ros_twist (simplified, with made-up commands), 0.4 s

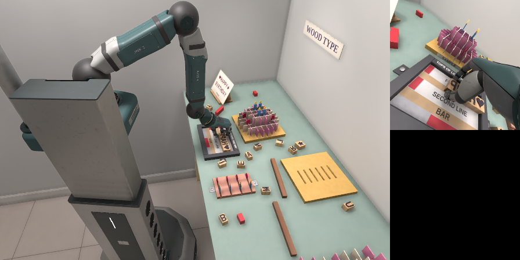R 266 -416 26, 15 -1 -99, 23 -97 4, 20, tips 16 24 124, 16 73 125, 6 45 63. Base. Camera -608 -423 824, 74 11 -66, 11 -99 -5

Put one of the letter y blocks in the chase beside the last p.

twist: {linear: {x: 0.001, y: 0.000, z: 0.018}, angular: {x: 0.00, y: 0.00, z: 0.00}}
gripper: {position: 0.023}
thumb: {thumb_x: -0.002, thumb_y: -0.006, thumb_z: 0.000}
index: {index_x: 0.000, index_y: 0.000, index_z: 0.000}
middle: {middle_x: 0.000, middle_y: -0.002, middle_z: 0.022}
cmd_vel: {linear: {x: 0.000, y: 0.000}, angular: {z: 0.000}}
